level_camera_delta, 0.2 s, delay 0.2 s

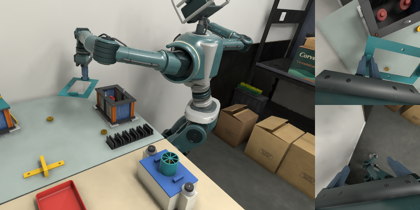R 345 396 1530, 0 100 0, 97 0 -23, 110. L -323 440 998, -1 100 0, 0 0 -100, 11. Base. Camera 613, 5 49 87, 99 -11 0

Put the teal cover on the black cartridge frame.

R500500500 L562465511500464499489
